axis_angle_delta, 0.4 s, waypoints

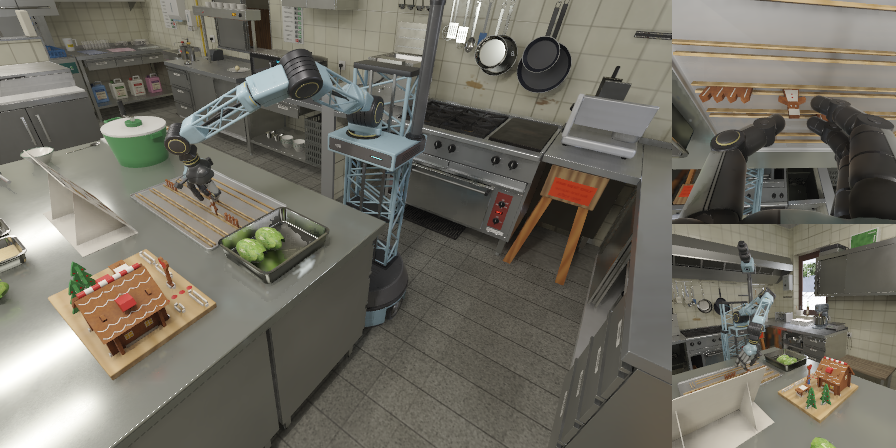R 708 -273 101, -31 -5 -95, 1 -100 5, 29, tips 0 -10 175, 30 43 178, 0 42 178, -30 84 180. Base. Camera 1345 827 794, -66 -49 -57, -62 79 3

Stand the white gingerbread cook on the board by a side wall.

position: 0.0 -0.6 -2.1; rotation: -0.06 -0.07 1.00 0.7; gripper: 3.0; thumb: 0.0 0.0 0.0; index: 0.0 0.0 0.0; middle: 0.0 0.0 0.0; ring: 0.0 0.6 -0.1
base: 0.0 0.0 0.0
